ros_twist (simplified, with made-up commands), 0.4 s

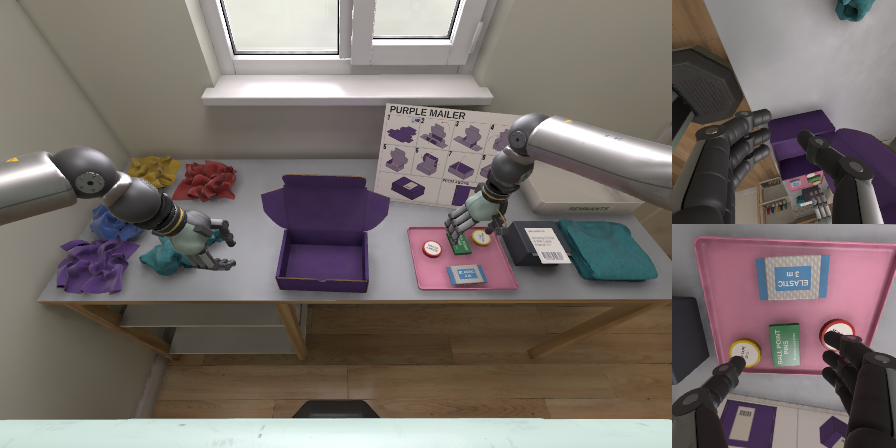R 593 -371 849, 0 -1 -100, -11 99 -1, 87, tips 0 -53 145, 23 52 147, 0 51 147, -23 52 147. L 491 259 909, 15 -35 -93, 95 -20 23, 29, tips 0 24 145, 23 -23 147, 0 -23 147, -23 -23 147. Base. Head 0 52. Camera 130 0 1481, 61 0 -79, 0 -100 0

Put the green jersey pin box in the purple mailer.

right_twist: {linear: {x: 0.008, y: 0.004, z: -0.072}, angular: {x: 0.02, y: 0.01, z: -0.02}}
right_gripper: {position: 0.074}
right_thumb: {thumb_x: 0.000, thumb_y: 0.005, thumb_z: 0.000}
right_index: {index_x: 0.000, index_y: -0.019, index_z: 0.000}
right_middle: {middle_x: 0.000, middle_y: -0.017, middle_z: 0.000}
right_ring: {ring_x: 0.000, ring_y: -0.018, ring_z: 0.000}
left_twist: {linear: {x: 0.000, y: 0.000, z: 0.000}, angular: {x: 0.00, y: 0.00, z: 0.00}}
left_gripper: {position: 0.030}
left_thumb: {thumb_x: 0.000, thumb_y: 0.000, thumb_z: 0.000}
left_index: {index_x: 0.000, index_y: 0.000, index_z: 0.000}
left_middle: {middle_x: 0.000, middle_y: 0.000, middle_z: 0.000}
left_ring: {ring_x: 0.000, ring_y: 0.000, ring_z: 0.000}
cmd_vel: {linear: {x: 0.000, y: 0.000}, angular: {z: 0.000}}
head: {pan: 0.00, tilt: 0.00}
